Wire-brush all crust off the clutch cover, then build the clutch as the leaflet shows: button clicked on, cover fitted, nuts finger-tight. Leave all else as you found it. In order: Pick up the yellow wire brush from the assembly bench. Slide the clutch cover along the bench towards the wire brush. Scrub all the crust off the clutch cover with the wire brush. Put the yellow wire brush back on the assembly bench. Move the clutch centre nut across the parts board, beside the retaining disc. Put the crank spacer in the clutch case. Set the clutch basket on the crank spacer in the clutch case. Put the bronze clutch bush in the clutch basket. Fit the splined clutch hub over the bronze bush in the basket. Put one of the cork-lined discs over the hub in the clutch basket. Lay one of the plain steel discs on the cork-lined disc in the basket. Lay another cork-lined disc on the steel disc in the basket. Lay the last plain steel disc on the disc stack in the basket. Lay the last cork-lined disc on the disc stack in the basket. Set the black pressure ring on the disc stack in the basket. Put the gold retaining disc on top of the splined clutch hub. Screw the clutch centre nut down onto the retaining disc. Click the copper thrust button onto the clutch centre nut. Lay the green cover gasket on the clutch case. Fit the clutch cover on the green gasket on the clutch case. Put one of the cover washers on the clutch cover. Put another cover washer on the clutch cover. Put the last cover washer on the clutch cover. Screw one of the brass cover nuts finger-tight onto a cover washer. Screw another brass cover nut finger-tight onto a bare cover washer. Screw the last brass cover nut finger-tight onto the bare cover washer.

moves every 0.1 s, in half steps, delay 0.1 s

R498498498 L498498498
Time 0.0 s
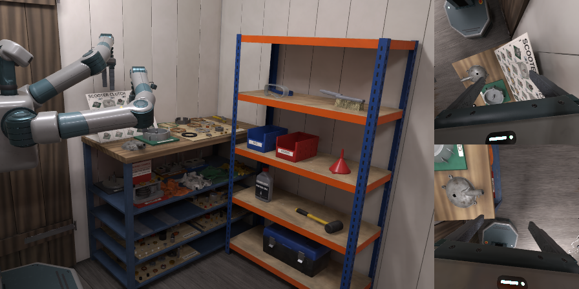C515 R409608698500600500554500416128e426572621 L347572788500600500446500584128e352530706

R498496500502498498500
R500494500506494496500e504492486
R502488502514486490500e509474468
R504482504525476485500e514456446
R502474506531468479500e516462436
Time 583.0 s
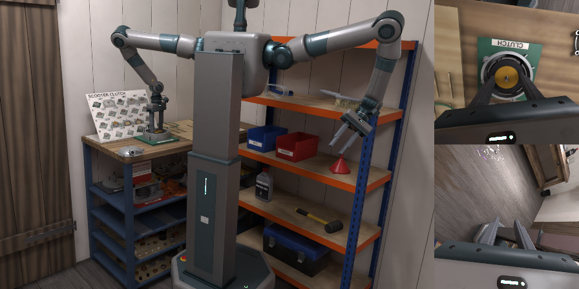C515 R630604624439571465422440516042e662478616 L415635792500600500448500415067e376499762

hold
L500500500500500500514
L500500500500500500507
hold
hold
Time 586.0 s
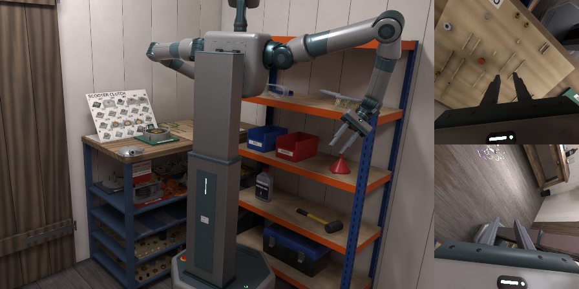C515 R630604625439571465422440516042e662478616 L481626858500600499504499400036e412520827

L601514597502474500500e612522568
L601514597502476498500e616520562
L601516597502476498500e618520554
L597522595502480500500
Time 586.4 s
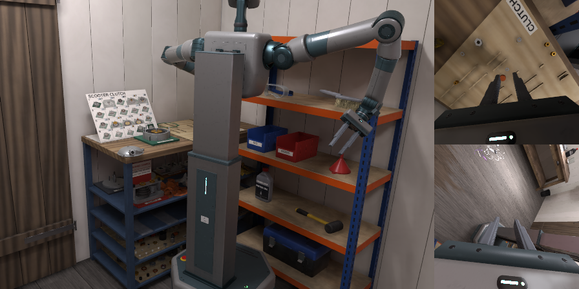C515 R630604625439571465422440516042e661478616 L500629876500600499520499402036e432524840

L593528591502484500500
L578528577502490500500
L556522556
L531512533
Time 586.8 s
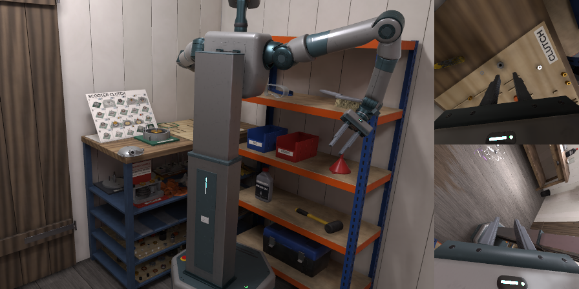C515 R630604625439571465422440516042e661478616 L517634893500600498531499405036e455530848

hold
L500500504
hold
hold
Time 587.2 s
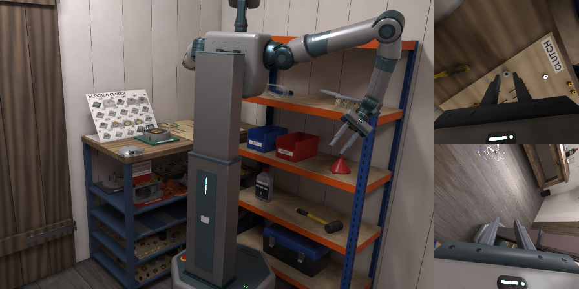C515 R630604624439571465422440516042e661478616 L521635897500600499532499405036e461532849

hold
hold
hold
L496498498
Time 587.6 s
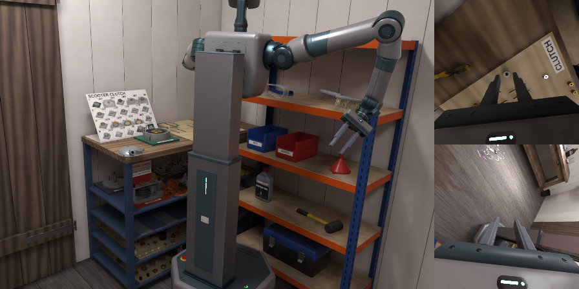C515 R630604624439570465422440516042e661478616 L522636897500600500531500405036e461532849

hold
hold
hold
L498506498
L498516498
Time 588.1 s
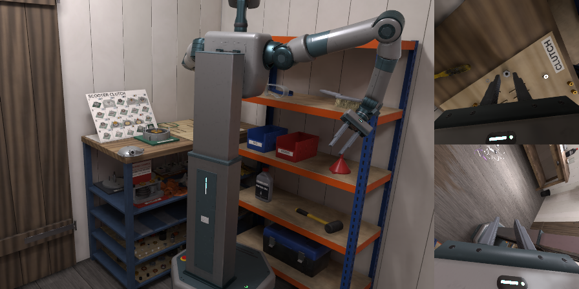C515 R630604624439571465422440516042e661478616 L521636897500600500531500405036e461532849

L498530498
L498538500
L498538498502502500500
L498532498
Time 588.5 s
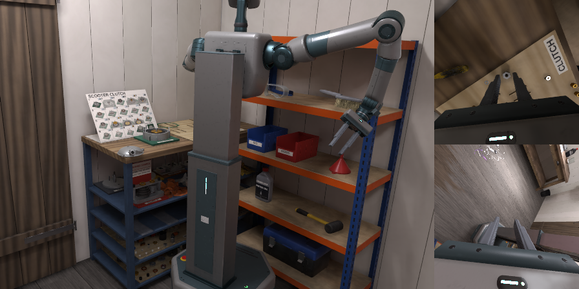C515 R630604624439571465422440516042e661478616 L521640897500600500531500405036e462535849

L496520500
L498512500
hold
hold
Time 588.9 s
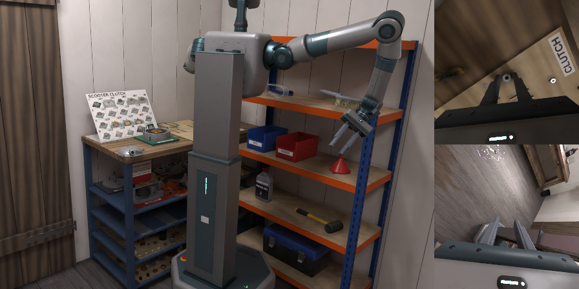C515 R630604624439571465422440516042e661478616 L521645897500600500530500405036e464537848

L498500498
L498500498500500500464
hold
hold
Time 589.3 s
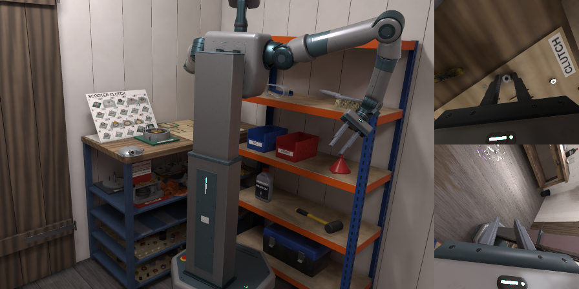C515 R630604624439571465422440516042e661478616 L521646897500600500530500405022e464538848

L498498500
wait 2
L498488498
L496478496
L484458485
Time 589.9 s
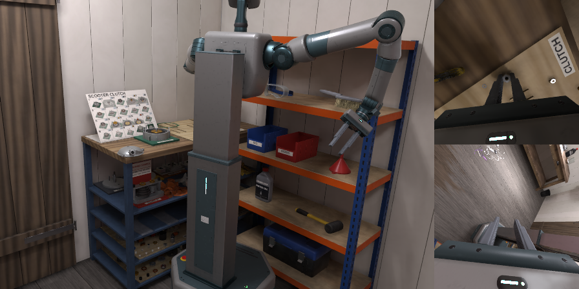C515 R630604624439570465422440516042e661478616 L521645897500600500530500405021e464537848

L467446471500496500500
L442438448500484500500
L422438427498468498500e393452478
L409450411498448498500e383456468
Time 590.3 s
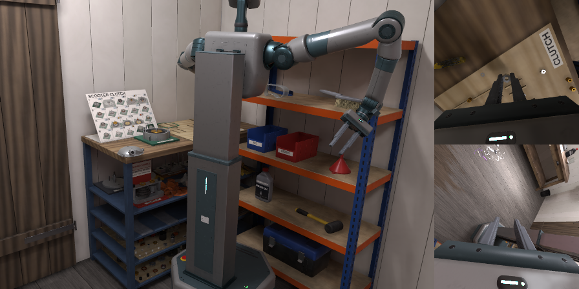C515 R630604625439570465422440516042e661478616 L515635891500600501536501407021e454531847

L401460405498430500500
L399474401496418500500
L397480399496412500500
L395484399498410500500
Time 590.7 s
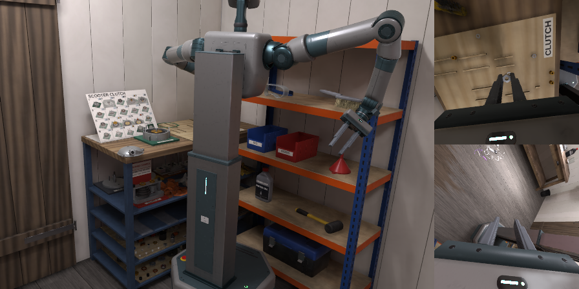C515 R630604624439571465422440516042e661478616 L498628874500600501572501431021e431524840

L393482398498410500500
L395482399498412500500
L395482399498412500500
L395484399498412500500
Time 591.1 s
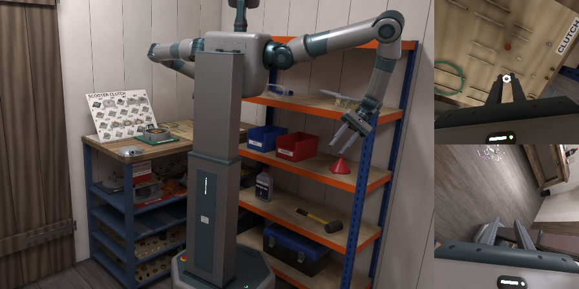C515 R630604624439571465422440516042e661478616 L479625856500600501598500480021e411521826

L397484399498412500500
L397484399498412500500
Re500500498 L397484399498412500500e423460391
L397486399498412500500e428460384
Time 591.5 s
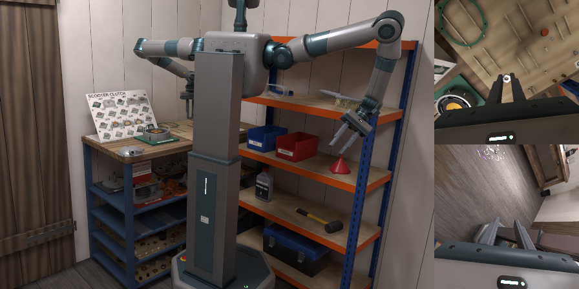C515 R630604625439571465422440516042e661478616 L460622837500600501594500535021e394514809

L399490399500412500500e436462380
L397498399500412502500e442462376
L397504401500412500500
L397510401498412500500
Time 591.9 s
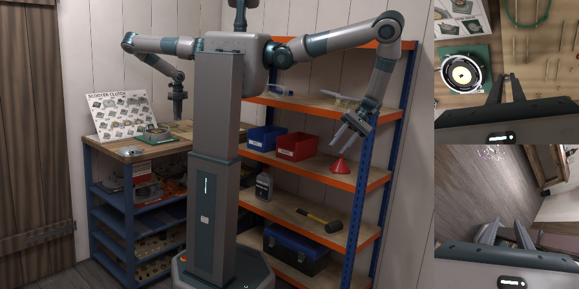C515 R630604624439571465422440516042e661479616 L441621819500600501561500580021e382507787

L397514399498412500500
L401516403498416500500e474476367
L409516409500422500500e482484369
L428512430500438500500e491494396
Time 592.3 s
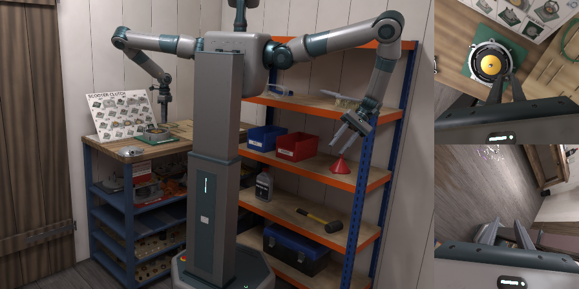C515 R630604624439571465422440516042e661479616 L423624801500600500510500599021e376501763

L450508450500458500500e496494426
L475504477498478500500e497500460
L490502492e498500486
L498500500498498502500
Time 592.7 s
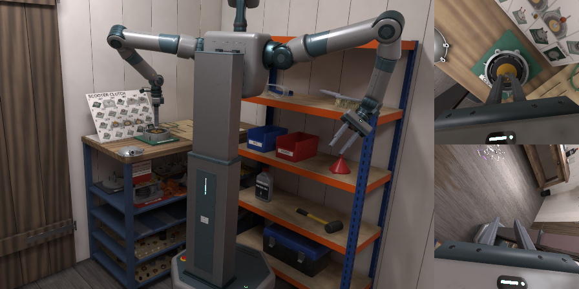C515 R630604624439571465422440516042e661479616 L415625792500600500485500599021e374499747

hold
hold
L500504500
L500512500
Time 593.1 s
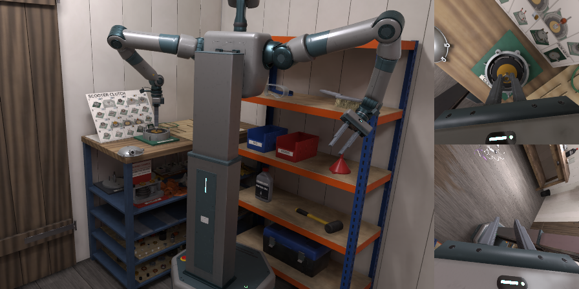C515 R630604624439571465422440516042e662479616 L415626792499600499484501599021e374500747

L498520500
L498526500
L500528500
L500524500
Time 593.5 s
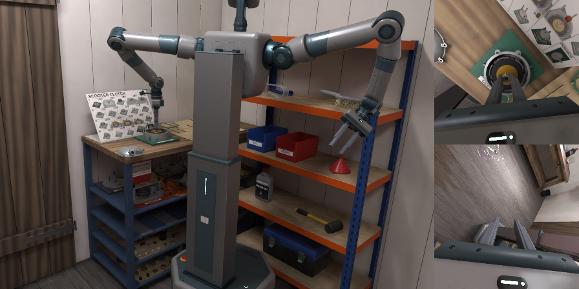C515 R630604624439571465422440516042e662479616 L415629792500600499484501599021e374502748

L500516500502500500500
L498510500502508500500
L498504500500548500500
L498502500500594500500
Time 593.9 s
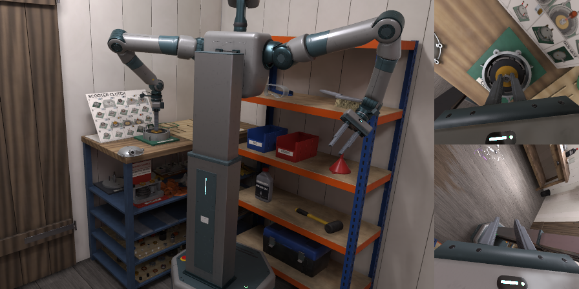C515 R630604624439571465422440516042e662479616 L415632792500600500488500599022e374505749

L498500500500626500500
L498500500500636500500
L498500500500638500500
L498500500500640502500e525458585
